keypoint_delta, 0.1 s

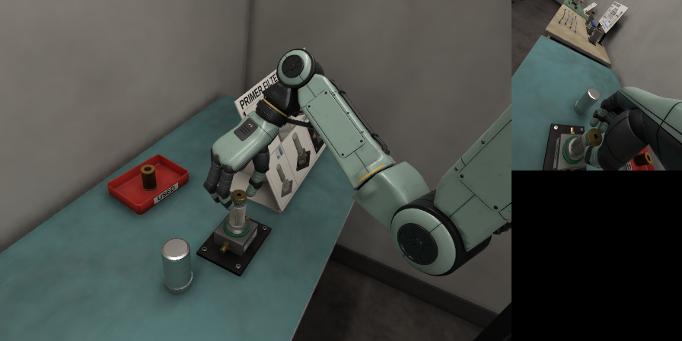R 7 487 524, -1 100 1, -84 0 -53, 36, tips 20 28 148, 31 84 150, 8 83 150, -14 49 79. Camera 636, 5 63 78, 100 -9 0

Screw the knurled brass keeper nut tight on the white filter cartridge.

R499500501497499498507499500t500500500i500501500m500501500r500500499
